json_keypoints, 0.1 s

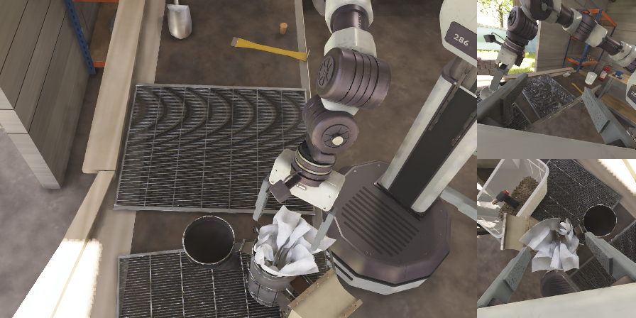R 714 -30 289, 37 10 -92, 27 -96 0, 104. L 488 137 418, 5 -99 -11, -100 -5 -4, 104. Camera 1034 143 1056, -39 -37 -84, -71 70 3
{"right": {"points": [669.4, -42.1, 399.6, 697.5, 29.8, 288.9, 730.7, -89.4, 289.0]}, "left": {"points": [481.8, 256.6, 430.6, 426.1, 134.5, 415.3, 549.8, 140.3, 420.2]}}

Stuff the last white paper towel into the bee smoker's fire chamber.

{"right": {"points": [654.4, -42.3, 382.5, 676.6, 28.2, 269.5, 709.8, -91.0, 269.4]}, "left": {"points": [481.7, 256.3, 430.8, 426.0, 134.3, 415.3, 549.8, 140.1, 420.3]}}
